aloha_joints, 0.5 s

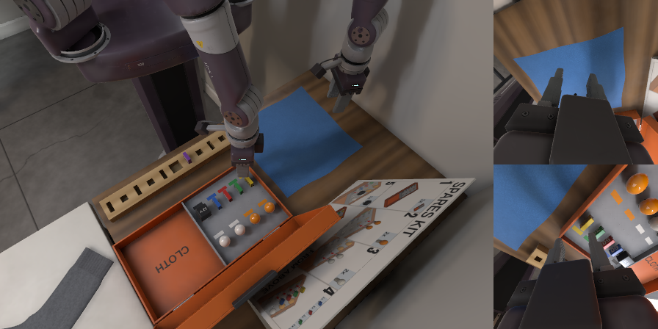R joints -33 48 16 98 0 19 -27, 395 25 78, 0 0 -100, 87 -49 0, 44. L joints 25 33 24 109 1 14 42, 366 331 112, 0 -1 -100, 93 -37 0, 44. Torso joints 828. Base. Camera 698 -140 710, -41 24 -88, 50 87 0
[0.435, 0.581, 0.414, 1.910, 0.016, 0.240, 0.741, 0.46, -0.569, 0.834, 0.273, 1.708, -0.004, 0.324, -0.480, 0.47, 0.828, 0.000, 0.000, 0.000]

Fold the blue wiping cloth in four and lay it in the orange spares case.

[0.493, 0.642, 0.440, 1.872, 0.016, 0.187, 1.034, 0.46, -0.704, 0.860, 0.250, 1.648, 0.005, 0.379, -0.716, 0.47, 0.828, 0.000, 0.000, 0.000]
